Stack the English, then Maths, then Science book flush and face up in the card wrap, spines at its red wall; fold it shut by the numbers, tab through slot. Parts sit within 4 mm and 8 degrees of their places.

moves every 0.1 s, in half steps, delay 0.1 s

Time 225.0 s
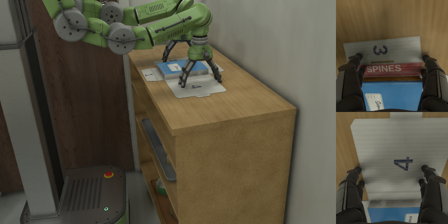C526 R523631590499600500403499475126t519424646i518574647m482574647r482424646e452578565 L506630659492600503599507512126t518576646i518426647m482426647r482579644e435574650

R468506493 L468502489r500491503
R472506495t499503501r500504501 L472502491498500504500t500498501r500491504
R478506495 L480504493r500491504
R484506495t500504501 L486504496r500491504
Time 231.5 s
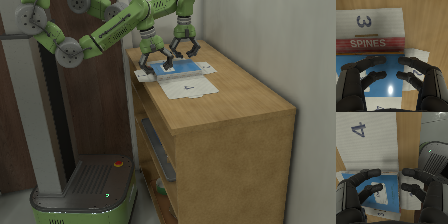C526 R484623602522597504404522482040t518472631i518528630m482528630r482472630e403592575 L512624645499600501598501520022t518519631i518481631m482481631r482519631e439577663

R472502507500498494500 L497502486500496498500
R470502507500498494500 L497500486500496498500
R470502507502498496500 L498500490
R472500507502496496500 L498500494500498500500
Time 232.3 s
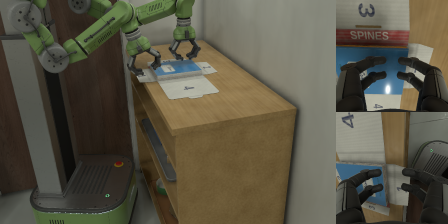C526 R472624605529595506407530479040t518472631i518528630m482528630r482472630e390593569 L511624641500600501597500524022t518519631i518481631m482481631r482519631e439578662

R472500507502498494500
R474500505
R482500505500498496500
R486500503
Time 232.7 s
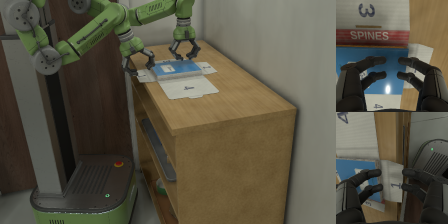C526 R467624606532594508408533478040t518472631i518528630m482528630r482472630e385593565 L511624641500600501597500524022t518519631i518481631m482481631r482519631e439578662

hold
hold
hold
hold
hold
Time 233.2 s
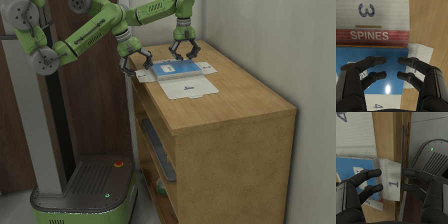C526 R465624607533594508409534477040t518472631i518528630m482528630r482472630e383593564 L511624641500600501597500524022t518519631i518481631m482481631r482519631e439578662

hold
hold
R500500502
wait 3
R498510502502498498500 L498506500498498498500
R498522504502498496500 L500514502
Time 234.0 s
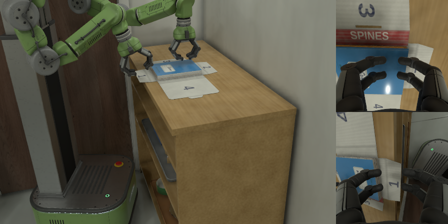C526 R465624607533594508409534477040t518472631i518528630m482528630r482472630e384593564 L511624641500600501597500524022t518519631i518481631m482481631r482519631e439578662

R498534502502500496500 L500518502
R500540502502500496500 L500516500
R506540500 L498516500
R510532502500500498500 L498510500
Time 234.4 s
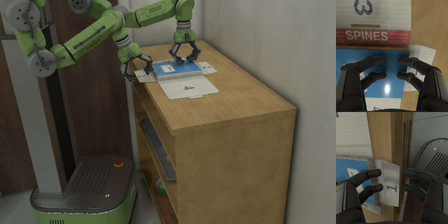C526 R466631607535593510410537477040t518472631i518528630m482528630r482472630e381595562 L512628641500600500597500525022t518519631i518481631m482481631r482519631e439580662

R516518505 L498506502
R520508507 L498508502
R518498505
R514490504
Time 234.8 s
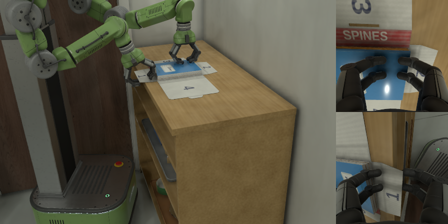C526 R469636608536593510410537477039t518473630i518528630m482528630r482472630e382596563 L512629641501600500597499525021t518519630i518481630m482481630r482519630e439581662

R512480504500498502500 Li500499501m500499501
R510474504498498504500t500497501 L496506500t501501500
R508472502498500504500t500499500
R508470502498500506500
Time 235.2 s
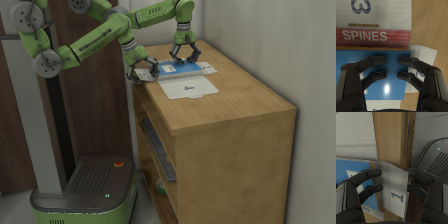C526 R471632609535593510410536477040t518472631i518528630m482528631r482472630e386596565 L512629641501600500597499525021t518519630i518481630m482481630r482519630e439581662

R512472502498500510500 Lt500501501r500501501
R516474505498500512500 Li500498502
R518476505496500512500i500499500 Lm500498502
R520476505496500514500m500499500
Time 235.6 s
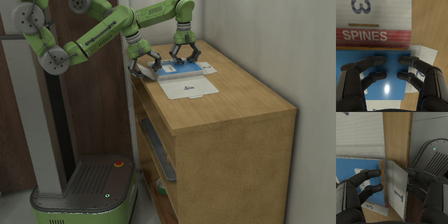C526 R474626609528596508407529476041t518472631i518529631m482528631r482472630e395594571 L512629641501600500597499525022t519519630i518482630m482482630r482519630e439581662

R522480507498500512500
R524484507498500510500
R528486507498500508500 Li500497502
R530488507 Lt499501501m500497502
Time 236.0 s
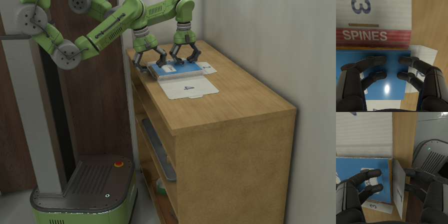C526 R478623610521598506405522476041t518472631i518528631m482528631r482472630e402592575 L512629641501600500597499525022t519519630i518482630m482482630r482519630e439581662

R532492509500500502500i500498499
R534494509m500498499
R532498509500500496500 Lt500500501
R528500507502500492500
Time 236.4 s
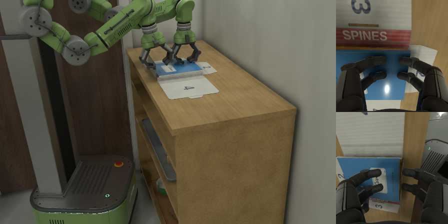C526 R486621612519598506405519476040t518472631i518528630m482528631r482472630e411590579 L512629641501600500597499525022t518519630i518481630m482481630r482519631e439581662

R522504507502500488500 Lm500497502
R518506505502500486500 Li500497503
R514510504502500488500m500498500
R512512502502500490500
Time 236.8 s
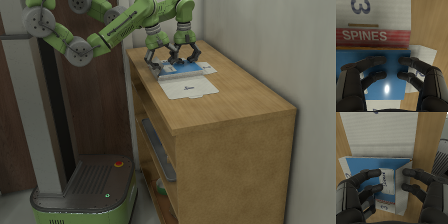C526 R491622614526596507407527476040t518472631i518528630m482528630r482472630e411593579 L512629641501600500597499525022t518519631i518481631m482481631r482519631e439581662

R510514502502500494500i500498500 Li500496502
R506514502 Lt500503500i500493502m500494501r500503500
R502512500500500502500i500499501m500500501 L496498500t500510502i500486502m500487501r500510500
R500508500498500508500 L500488502t500511501i500484502m500485501r500512500
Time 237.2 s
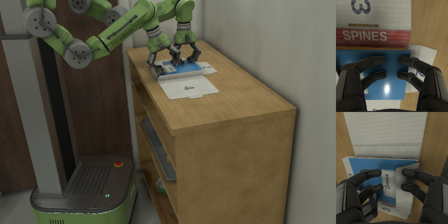C526 R493625614529595508408530476039t518472631i518527630m482526630r482472630e410594579 L512629641501600500597499525023t518520631i518481631m482481631r482520631e439581662

R500506500498500512500m500501501 L530480511498506504500t500508500i500486501m500490500r500507500
R498504500498500512500i500501501 L565476522498512508500t500501499i500498499m500500499r500501500
R498506500496500514500m500502500 L593482531498516510500t500498499i500504498m500504499
R500504500495500516500i500502501 L599492534498518510500i500506498
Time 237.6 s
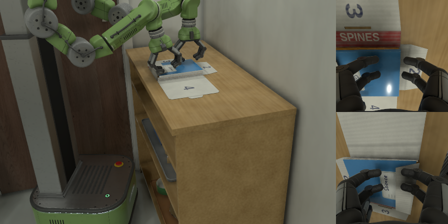C526 R493626614522597506406523476038t518472631i518526630m482526631r482472630e414592580 L518626643497600499598503521048t518530631i518466632m482468631r482529631e447576662

R500504500495500518500 L573500527500512506500i500504499
R498506500495500518500i500502501m500502501 L536506513500506502500
R496508500495500520500i500502501 L510504504
R496508500495500524500m500501500
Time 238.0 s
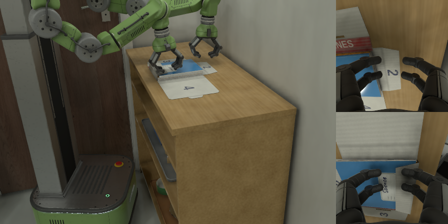C526 R493627614509600503404510475039t518472631i518526631m482528630r482472630e420589583 L534626649491600498599510512040t518528631i518472630m482472631r482528631e463568662

R496510500495500520500i500503500
R498508500498500514500i500503501
Rm500501501
R496506498500500502500i500503502
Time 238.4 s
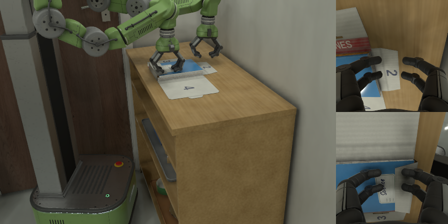C526 R492628614495600500403495475039t518472630i518527630m482528630r482473630e426585585 L534626649492600498599509512040t518528631i518472630m482472631r482528631e463568662

Rm500500501r500499501
hold
Rt500500501
Ri500503501r500499501
L498500498
R494506498500500494500t501500502i500503502 L492500488500498504500
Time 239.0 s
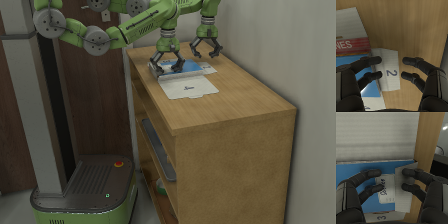C526 R492628614494600499403494475039t518472630i518527630m482528631r482473630e427584585 L534626649492600498599509512040t518528631i518472630m482472631r482528631e463568662

R494504498500502488500i500503502 L485498475500496510500
R494500498503502482500m500500501r500498501 L476494455497492516500
R496496498505500478500r500499500 L466492437497488524500
R496496498507500476500t499500499r500500499 L461492429495486528500
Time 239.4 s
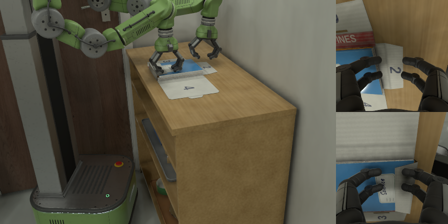C526 R492628614502600500403502476039t519472632i518527630m482528630r482472631e423587584 L531626644485599497598515515040t518528631i518472630m482472631r482528631e465566660

R496496498507500476500r500501500 L459494428495488528500
Rr500501500 L464510451493492526500
L471524475493496522500
L478522491496498514500
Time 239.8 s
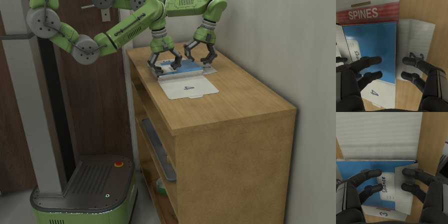C526 R492627614515599504404516476040t518472631i518528631m482527631r482472631e416591581 L523626630466594492591535522040t518528631i518472630m482472631r482528631e470562655

R500502500500500498500 L484508497
L488500498
Rm500501500 L490498498
Ri500502501
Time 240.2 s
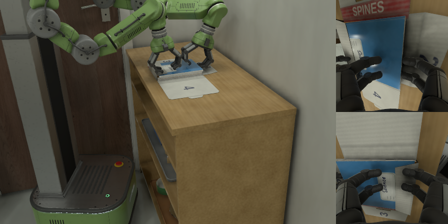C526 R492627614516599504404516476040t518472631i518528631m482528631r482472631e416591581 L519629628460591490589541522040t518528631i518472630m482472631r482528631e470563655

L494500500r500499499
hold
hold
Ri500501501 L500496500r500498500
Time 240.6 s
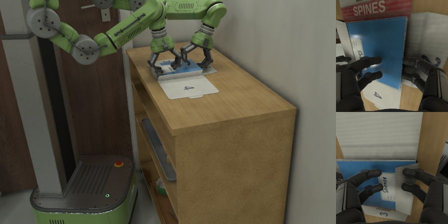C526 R492627614516599504404516476041t518472631i518529631m482528630r482472631e416591581 L519629628460591490589541522040t518528631i518472630m482472631r482529631e469563655

L502496502
L506496502
L510492504502500498500
L524480511504500486500r500501500
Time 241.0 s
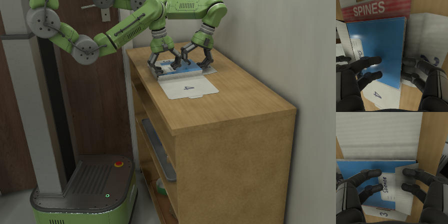C526 R492627614516599504404516476040t518472631i518529631m482528630r482472631e416591581 L519628628460591490589541522040t518528631i518472630m482472631r482527631e470563655

R498502500500500500500i500501501 L537474521505502474500r500501500
R498504500498500510500 L538482543505508472500
R500508500495500520500m500501501 L534498561507514474500
R500510500495500520500 L532506569505514476500
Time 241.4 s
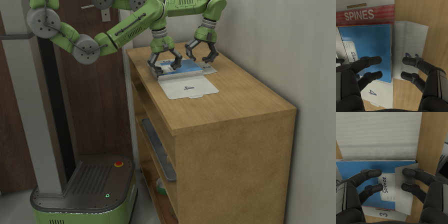C526 R492627614512599503404513476040t518472631i518528630m482527630r482472631e418590582 L527624634474596494594527521040t518528631i518472630m482472631r482528631e468563656

R500510500495500518500i500501502 L528506565505514476500
R498510498495500516500 L520504549503510482500
R496510498498500512500 L513504530502506490500
R498512498500500508500 L505502514502504494500
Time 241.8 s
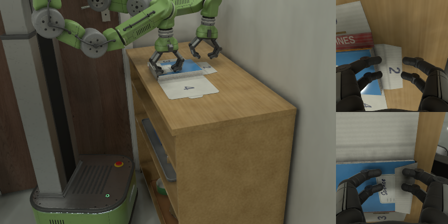C526 R492628614498600499403498476039t518472631i518528630m482527630r482472631e425586585 L533626647489599498599511512040t518528631i518472630m482472631r482528631e464568661

R496514498500500504500
R496512498498500502500r500499501 L498498498500500500500
Rm500501502
hold
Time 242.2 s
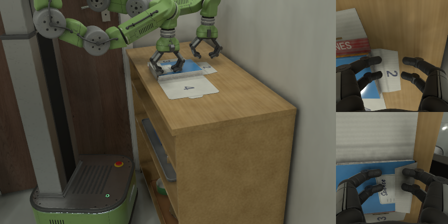C526 R492628614494600498403494476039t518473630i518528630m482528630r482473630e427584585 L534626649491600499599509510040t518528631i518472630m482472631r482528631e464569662

Rt501499501
Rt501498501r500498502
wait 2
Rm500502501 L500510500
Rr500498502 L500520500
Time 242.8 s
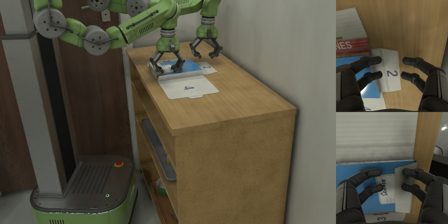C526 R492628614494600498403494476040t519473630i518528631m482528631r482473630e427584585 L534626649491600499599509510040t518528631i518472630m482472631r482528631e464568662

L500528500
Rt500498502 L500528500500502498500
Rr500497503 L496526500
Rt499498502 L494518498500500500500
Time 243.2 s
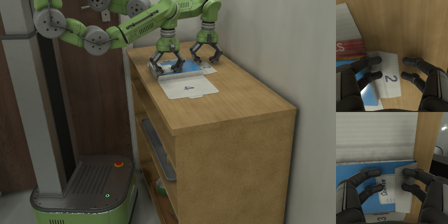C526 R492628614494600498403494476040t519473630i518528631m482528631r482473630e427584585 L534632649492600499599508510040t518528631i518472630m482472631r482528631e464571662

L494510498500502500500
L492504500500506500500
L490504500500508500500
Rr500496503 L490504500500508500500
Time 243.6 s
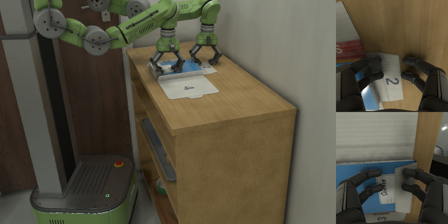C526 R492628614494600498403494476040t518472630i518528631m482528631r482473630e427584585 L533634649491600499599509507040t518528631i518472630m482476630r482528631e463572662

Ri500500501 L490502502500508504500m500495502
Rr500495503 L492500502500508508500m500494502
R496514498 L494498500500506512500m500493502
L496496500497504518500m500493502r500498500
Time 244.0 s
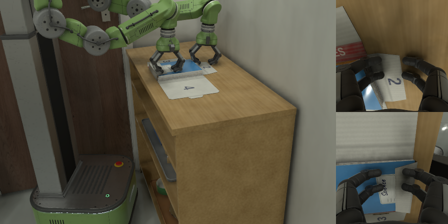C526 R492628614494600498403494476040t518472630i518528631m482528631r482473630e427584585 L533634649487599499599513502040t518528631i518472630m482476630r482530631e464571662

L496494500491502518500m500493502
Rt500498502r500494503 L498492500484502513500m500497501r500495499
L496494500478500505500m500501499
Rt500497502 L496494500476498497500m500503499r500493498
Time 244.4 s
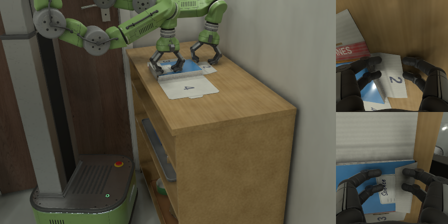C526 R492628614494600498403494476040t518472631i518528631m482528631r482473630e427584585 L532632649477597491597523499040t518528631i518472630m482469632r482531632e470565663

Rr500493503 L494496500474498493500r500493498
Ri500499501 L494496500472496493500r500492498
Rt501497502 L496496500474492497500r500499500
L498496498476486499500r500502501
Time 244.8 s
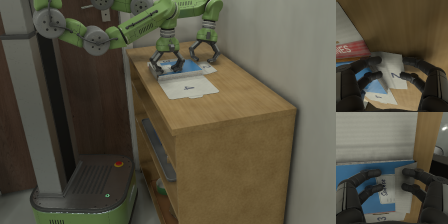C526 R492628614495600498403494476040t518472631i518528631m482528631r482473630e427584585 L531631648481594471598519499040t518528631i518472630m482472631r482525630e466570669

L496496494482480503500
R496514498t500498502 L494496492488474508500
R496514498500500502500 L494496490494468514500r500501500
Rr500493504 L498496490499462518500
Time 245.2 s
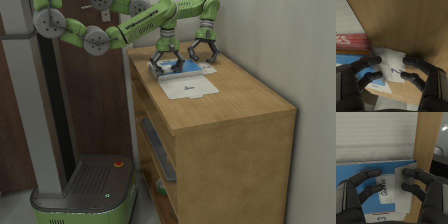C526 R492628614495600498403494476040t519472631i518528631m482528631r482472630e427584585 L531630647484590459597523512040t518528631i518472630m482472631r482527631e464572672

L502498490517460523500
Rm500501501 L504502488537466523500
Re500508500 L498502490551486522500e538450453
Rt500499501i500501500 L492500494551510518500
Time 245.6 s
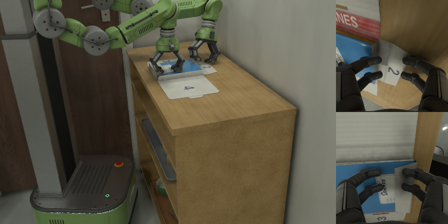C526 R492628614495600498403494476040t519472631i518528631m482528631r482472630e427584585 L531631645479593471585532541040t518528631i518472630m482472631r482528631e467571669

L488488500530526511500
L484480501506530504500
L482476503496528498500
Rt499499502 L480476503498522494500
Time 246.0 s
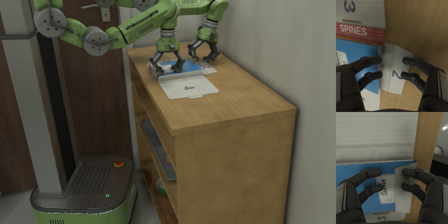C526 R492628614495600499403494476040t519472631i518528631m482528631r482473630e427585585 L528628646470595491590531531040t518528631i518472630m482472631r482528631e472562662

L480480499500514490500
Rr500492503 L478482493502506488500
Rm500500501 L476484493502500488500
Ri500500501 L474484493502500492500
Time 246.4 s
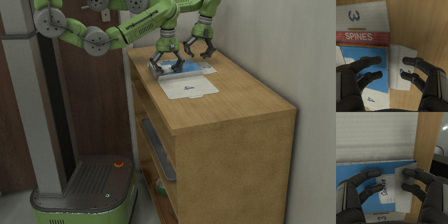C526 R492628614495600499403495476040t518472631i518528631m482528631r482472630e427585585 L524624645477597494594523523040t518528631i518472630m482472631r482528631e464563662

L470488493502500494500
L468490493502500496500
Ri500500501 L462494491
Ri500501500 L462496491
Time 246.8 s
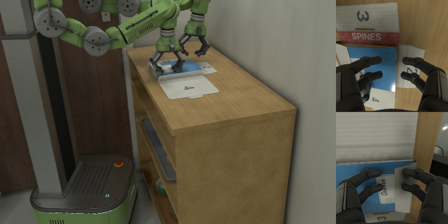C526 R492628614495600499403495476040t518472631i518528631m482528631r482472630e427585585 L518621644482598495595519524040t518528631i518472630m482472631r482528631e455566662

Rt501500501i500501500 L466500491500500504500
Ri500501500 L474502493498500508500
Ri500500499r500494504 L486502496
Ri500499500
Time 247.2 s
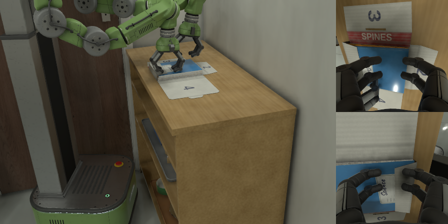C526 R492628614495600499403495476040t519472631i518528631m482528631r482471630e427585585 L511621642479598495595522524040t518528631i518472630m482472631r482528631e450567662

Ri500499500 L498500500
hold
L498500500
Ri500501500 L492502498500500506500
L486506496498500510500
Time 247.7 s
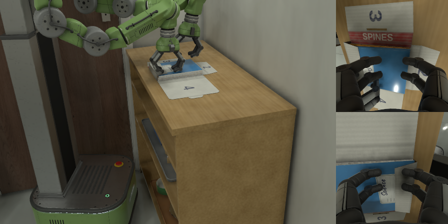C526 R492628614495600499403495476039t519473631i518527630m482528631r482472631e427585585 L511621642478597494594523524040t518528631i518472630m482472631r482528631e450567662

L486508496498500510500
Rt499499501r500494504 L488510498498500510500
L490514498
Rm500501500r500495504 L492516498498500502500
